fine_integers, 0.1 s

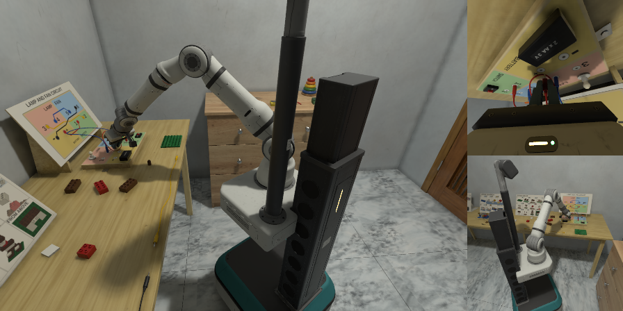R 634 445 61, 61 20 -77, -31 95 1, 9. Base. Camera -447 601 567, 68 -53 -51, -61 -79 0
63381,44533,6149,-3749,24238,1512,912,0,0,0

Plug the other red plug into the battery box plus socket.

62931,43966,6551,-3746,24213,1523,0,-17,2,0
